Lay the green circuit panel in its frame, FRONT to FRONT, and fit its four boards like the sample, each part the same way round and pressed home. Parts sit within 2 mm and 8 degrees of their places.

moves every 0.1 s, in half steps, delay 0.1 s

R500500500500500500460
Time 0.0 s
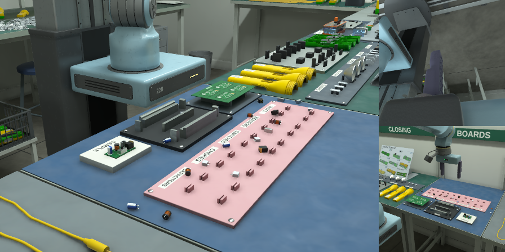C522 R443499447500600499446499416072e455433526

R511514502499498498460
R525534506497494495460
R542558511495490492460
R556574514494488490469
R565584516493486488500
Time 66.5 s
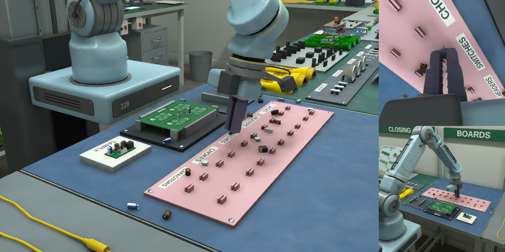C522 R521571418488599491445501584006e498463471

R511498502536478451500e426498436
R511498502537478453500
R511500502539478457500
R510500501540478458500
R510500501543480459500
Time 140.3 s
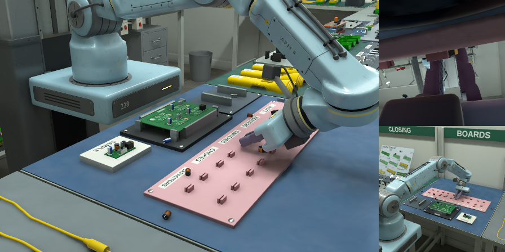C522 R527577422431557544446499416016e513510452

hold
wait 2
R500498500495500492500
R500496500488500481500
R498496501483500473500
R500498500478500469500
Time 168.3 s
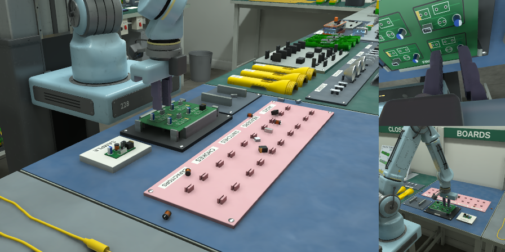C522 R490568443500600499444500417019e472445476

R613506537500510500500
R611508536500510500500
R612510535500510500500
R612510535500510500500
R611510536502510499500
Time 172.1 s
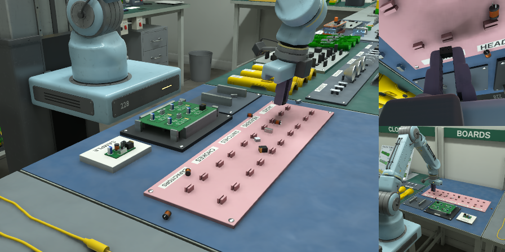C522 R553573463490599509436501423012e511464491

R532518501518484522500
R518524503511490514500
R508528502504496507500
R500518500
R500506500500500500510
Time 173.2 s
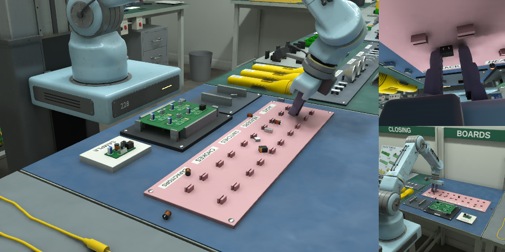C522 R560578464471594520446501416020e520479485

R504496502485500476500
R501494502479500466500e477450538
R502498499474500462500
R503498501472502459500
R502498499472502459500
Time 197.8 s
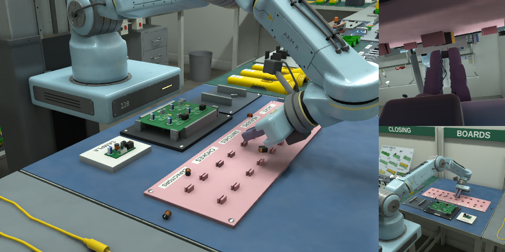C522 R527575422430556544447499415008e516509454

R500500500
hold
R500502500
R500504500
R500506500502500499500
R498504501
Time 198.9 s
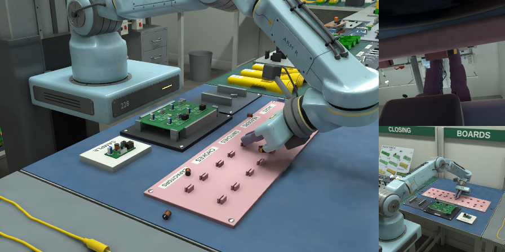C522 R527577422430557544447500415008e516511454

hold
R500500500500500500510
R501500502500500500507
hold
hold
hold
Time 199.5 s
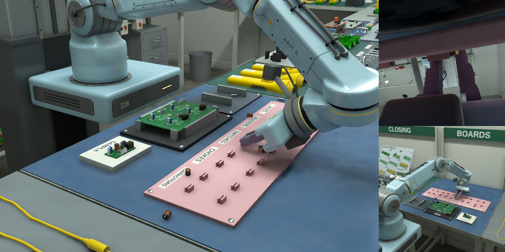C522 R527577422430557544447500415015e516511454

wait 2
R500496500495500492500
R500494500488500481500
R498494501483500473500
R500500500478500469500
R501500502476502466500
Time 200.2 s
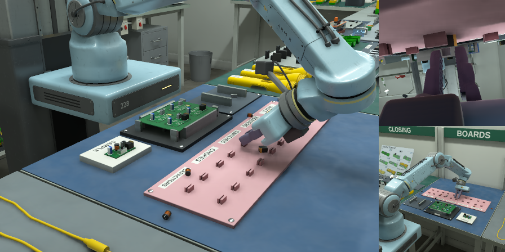C522 R527576422438568539447500415016e514501456

R501500502474502459500
R500500500474500459500
R500500500472500459500
R500500500471500457500
R499498498472500459500
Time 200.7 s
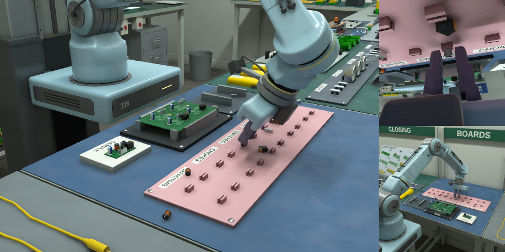C522 R528577422467592522446500416015e505479461

R501498497474500462500
R500498500478500469500
R500498500483500477500
R502500499489498486500
hold
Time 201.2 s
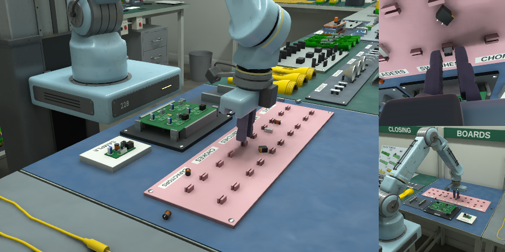C522 R527576422498600501445500416015e495465465

R499500498
hold
hold
R500504500502500499500
R499508498502502499500
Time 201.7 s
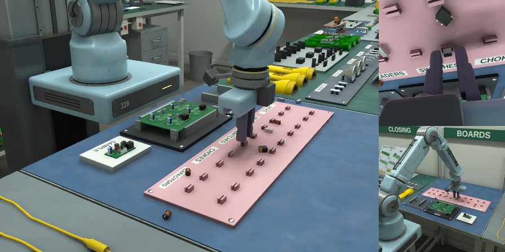C522 R527576422500600499446500416015e494464465

hold
hold
R498500501500500500484
hold
hold
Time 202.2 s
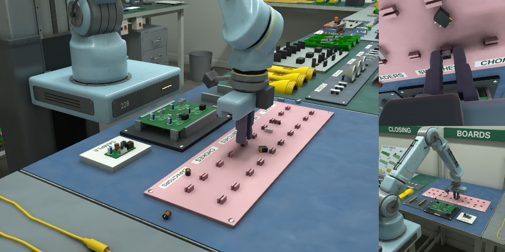C522 R527577422501600500445500416010e494465464

hold
hold
hold
hold
hold
R500490500
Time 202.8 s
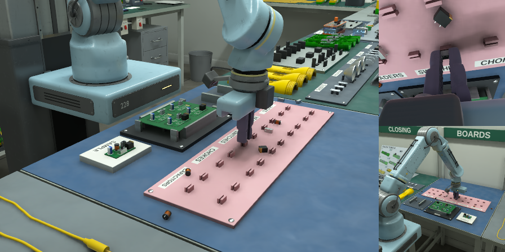C522 R527577422501600500445500416008e494464464

R499480503
R492462517
R478452536
R461456565
R447472588
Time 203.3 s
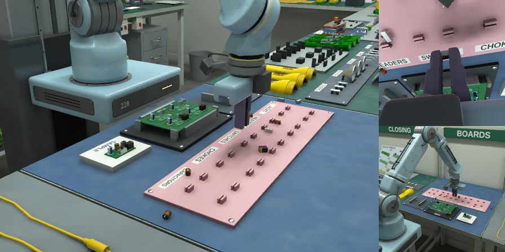C522 R525570426501600500445500416008e490458469

R440486600
R438494601501498502500
R446506591
R456516573
R471528547
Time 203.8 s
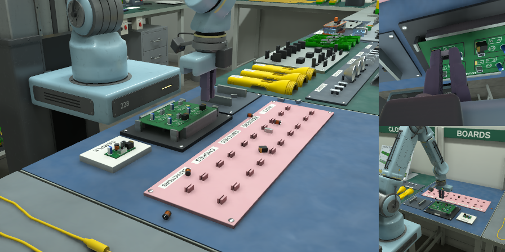C522 R509566450501600500446500416008e481446483

R488532522
R495526508
hold
hold
hold
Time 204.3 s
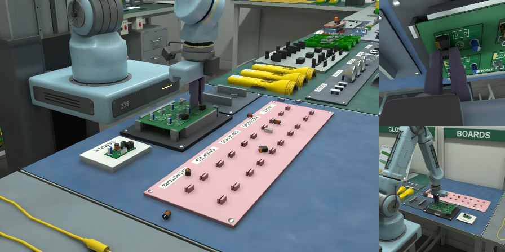C522 R505572457500600500446500416008e483447482

R502500499
R502502499502500499500
R502506499
R500506500
R500506500
R500506500
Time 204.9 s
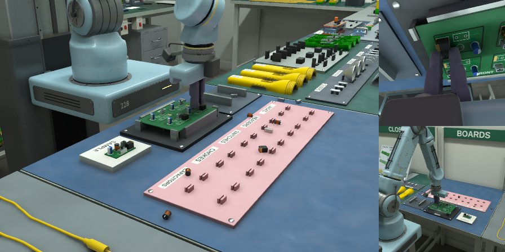C522 R505573457501600501446501416008e483448480

R500506500
R500506500
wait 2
R500502500
R503500501500500500510
R503500501500500500505
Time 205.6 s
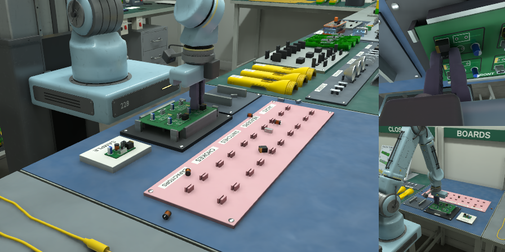C522 R505574457501600501446501416008e483448480

hold
hold
hold
hold
R500490500
R500476504500504500506
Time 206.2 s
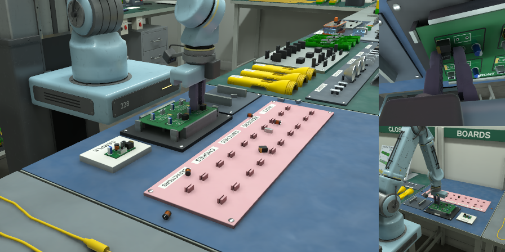C522 R506574457501600501446501416014e483448480

R506462513500518500500
R511456521500538500500
R518466531500560500500
R521482541500576500500e518490562
R524496546500584500500
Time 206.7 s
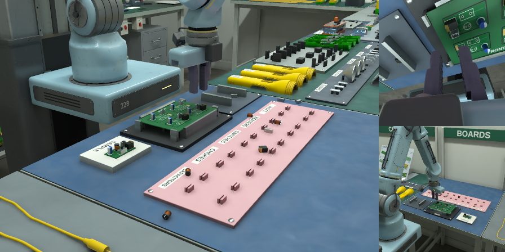C522 R508565461501600501425501434020e481443490

R524500546500584500500
R524504546501588502500
R524506546501586502500
R522510545500586500500
R521514544500584500500
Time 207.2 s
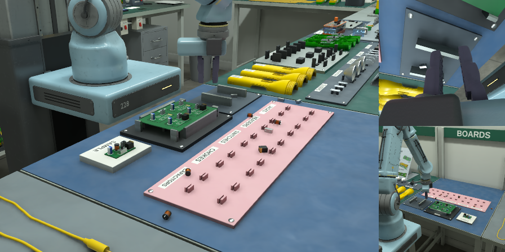C522 R514565474501600500400501507020e488443505

R520526539501574502500
R518540531501562502500
R511546521500540500500
R504542510500518500500
R499524503500506500500
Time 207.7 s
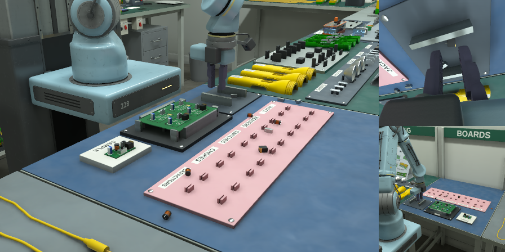C522 R519573484501600500423501564020e499449514

hold
hold
hold
R502506499
R500514500500502500500
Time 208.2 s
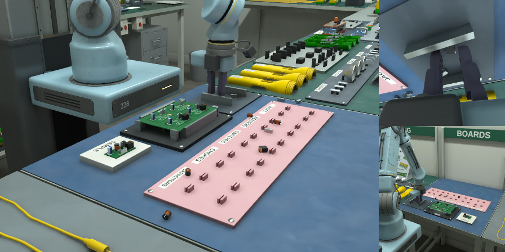C522 R519576484501600500425501566020e501451512

R500518500
R498514501
hold
R500502500
hold
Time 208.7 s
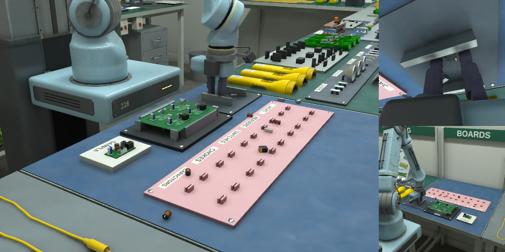C522 R519580484501600500426501567020e503453510

R500500500500500500492
R500500500
hold
hold
hold
R500500500500500500496
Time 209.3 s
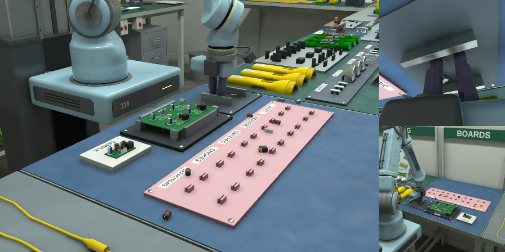C522 R519580484501600500426501567014e503453509

hold
hold
R500492500
R503480498
R516464492500498500500
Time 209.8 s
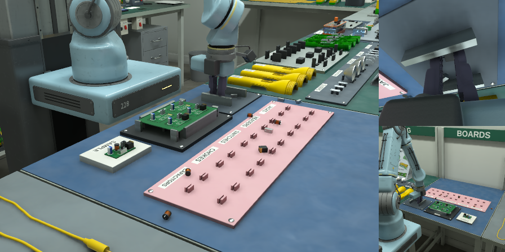C522 R519579484501600500426501567014e503453510

R533456481500496500500
R561464466500494500500
R585480451500492500500
R597492444500490500500
R598498442500488500500
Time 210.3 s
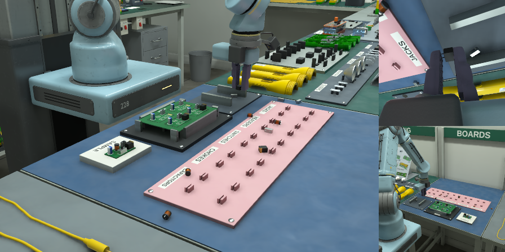C522 R534570476500600500422500563014e504453515

R600504444499488498500
R594510447499490498500
R582520453499490498500
R563532465502492499500
R538538481
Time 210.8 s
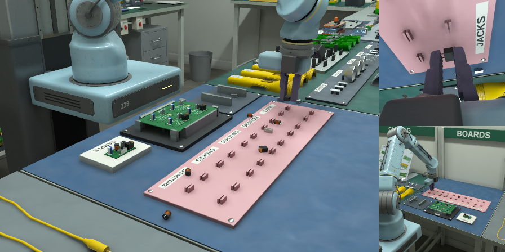C522 R559573462500600500416500554014e517466509

R516538492
R503524498
R499508498500500500510
R498500501500500500506
hold
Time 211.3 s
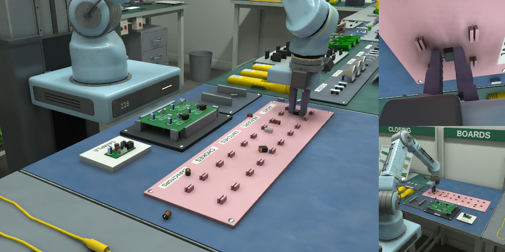C522 R562579460501600501416500554016e522473505

R500500500
hold
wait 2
R503490501496488500500
R503480501490474504500
R499484503483456506500
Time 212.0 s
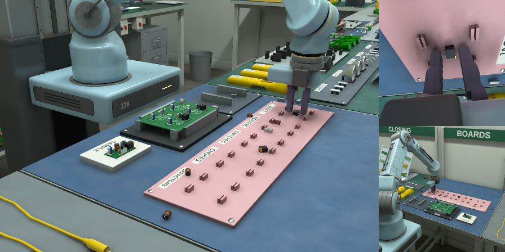C522 R562578460500600498412501548020e521473506

R498494504477438508500
R499498506473428505500
R499498506471422502500
R499498506468422499500
R498498508469424496500
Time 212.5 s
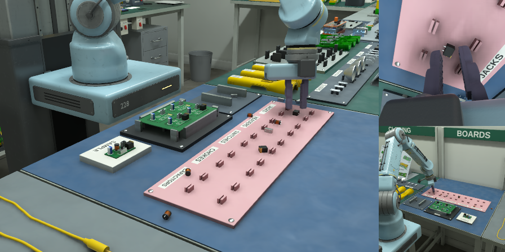C522 R562576461505597475401502488020e519469513

R498498508470422490500
R499498506474426486500
R498498504479432485500
R500498504483440485500
R500506504489456486500
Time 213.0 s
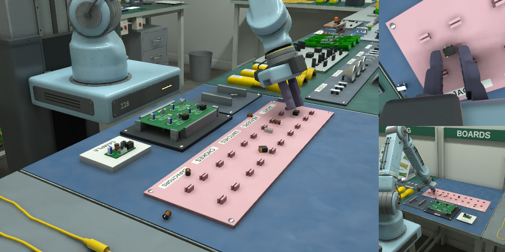C522 R562576463537587466431501427020e513462509

R499512503494470490500
R500510500497486495500
R499504498499496498500
hold
hold
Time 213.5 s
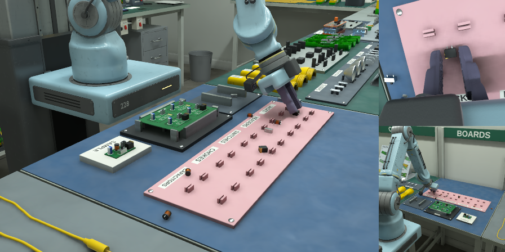C522 R561577464548582470447501416020e511461501

R499504498
R496508498
hold
hold
hold
R500500500500500500480
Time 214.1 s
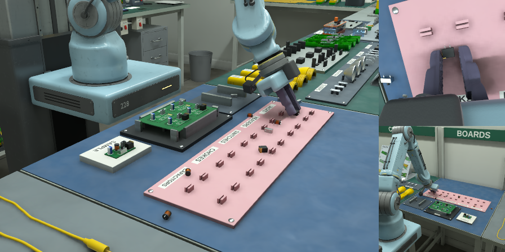C522 R561578463548582470446501416020e511462501

hold
hold
hold
hold
hold
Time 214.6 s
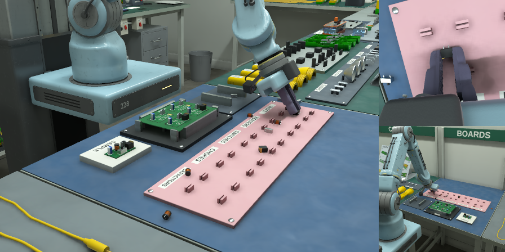C522 R561578463548582470446501416012e511462501

hold
hold
R500492500
R499482498502500503500
R491474489510500515500
R481474477517500527500
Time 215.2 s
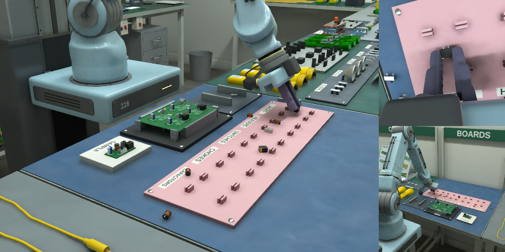C522 R561576463546584471446501416012e510460501

R474480469521500534500
R471488466524500537500
R471492466527500539500
R469496465528500541500
R468496464528500544500
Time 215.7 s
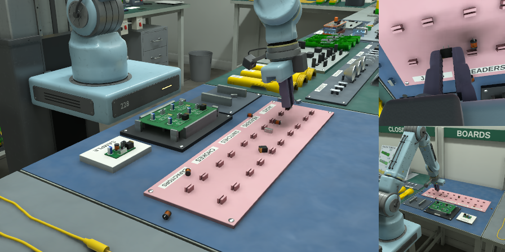C522 R553572454515598491446500416012e499458482

R469498465529500546500
R466500465531502545500
R465500463531502545500
R466500465529500546500
R467500466529500546500
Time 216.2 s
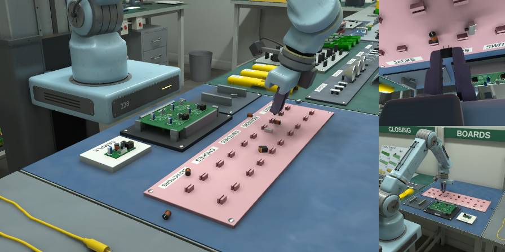C522 R545571444475595516446500416012e502469467

R467502466528500544500
R467502466527500542500
R470502467527500542500
R471504469526500541500
R474508474522500535500e530584484
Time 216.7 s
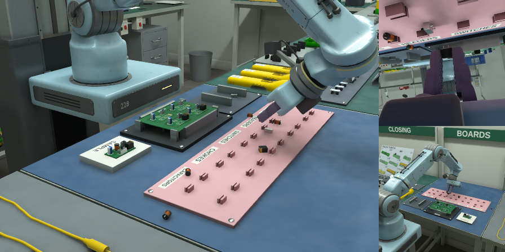C522 R536571435441572537446499416012e510489458

R482516483516500525500e527570495
R490520492510500515500e517548501
R495514496
hold
hold
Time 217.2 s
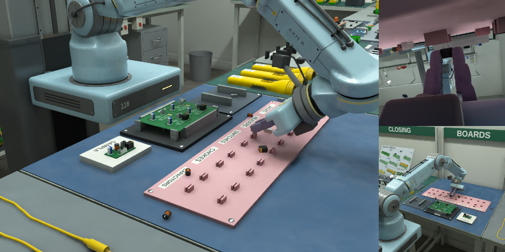C522 R533575431430557544446499416012e515505456

hold
R499504498
R497506499
R498506501501500502500
hold
R500504500
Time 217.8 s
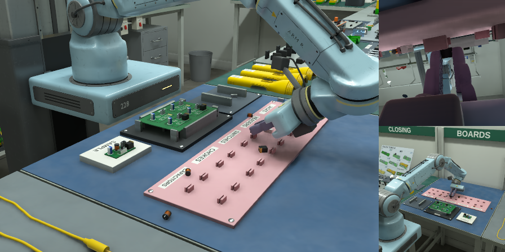C522 R533575431430556544446499416012e516506455

R499504498
hold
R500502500
hold
hold
R501500502500500500510
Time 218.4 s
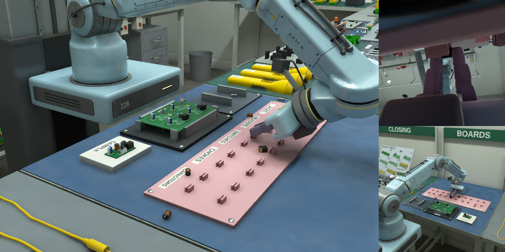C522 R533576431430556544446499416012e516507455

R501500502500500500507
hold
hold
hold
hold
R500496500494500490500
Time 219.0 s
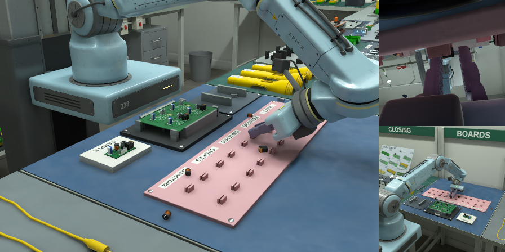C522 R533576431430556544446499416019e516507455

R500496500487500480500
R499496503482500471500
R501500502479500466500
R501500502475500464500e459416507
R503500501473500461500
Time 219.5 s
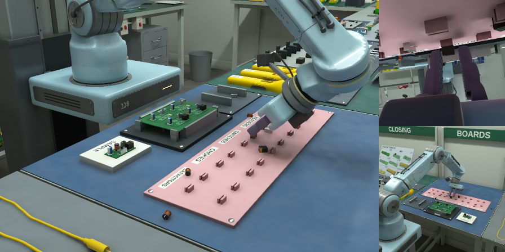C522 R533576432445576534446500416019e511493457

R502500499473500458500
R502500499472500456500
R499500498472500456500
R502500499474500459500
R502500499475500464500
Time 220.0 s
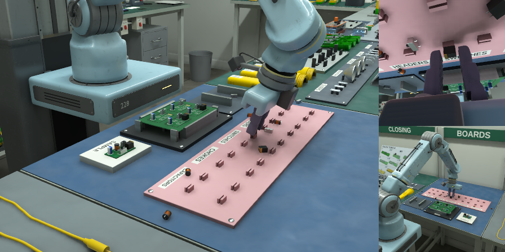C522 R533576432480597513446500416019e498471460

R502502499479500471500
R500500500485500476500
R502500499491498486500
hold
hold
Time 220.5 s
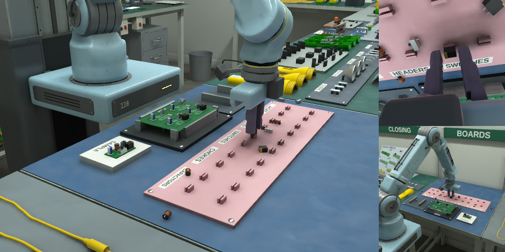C522 R533576432501600500446500416019e491463463

R499500498
hold
hold
R499504498500502500500
R496506498
R497506499500502500500
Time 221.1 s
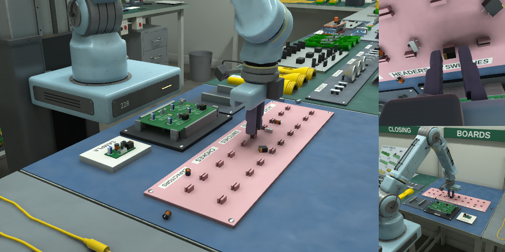C522 R533576431501600500445500416019e491463463

R500502500
hold
R500500500500500500480
hold
hold
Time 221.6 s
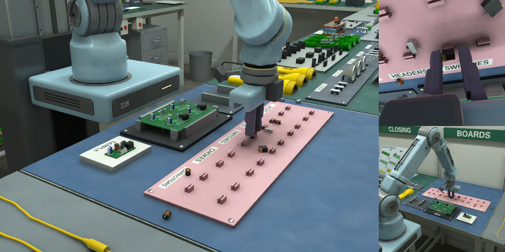C522 R533577431501600500445500417017e491463463

hold
hold
hold
hold
hold
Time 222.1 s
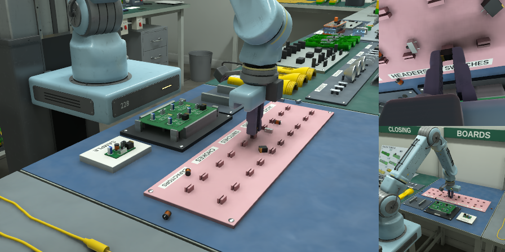C522 R533577431501600500445500417012e491463463

R500492500
R498480501
R486464504
R469454510
R441458523
R419470532
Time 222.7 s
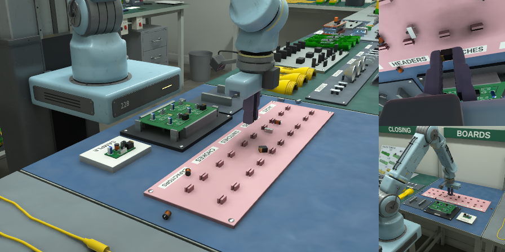C522 R530570432501600499445500417012e486458466

R406484535
R404492535
R404496535
R408500534
R422510530
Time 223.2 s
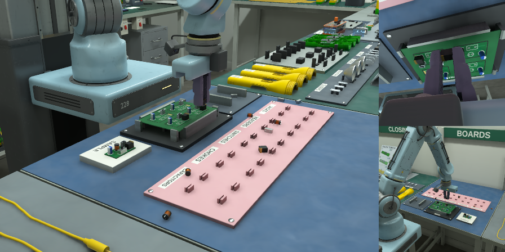C522 R505566441501600499445500417012e472447472

R439520524
R462528515
R483530506
R495522503
R500508500500498500500
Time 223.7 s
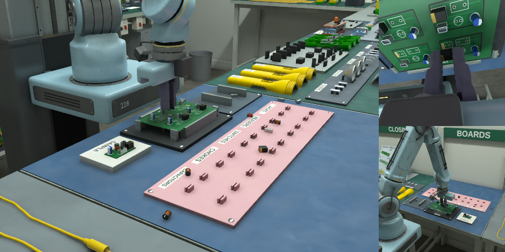C522 R491571446501600499445500417012e468446471

hold
hold
hold
R500502500
R500504500
R500506500
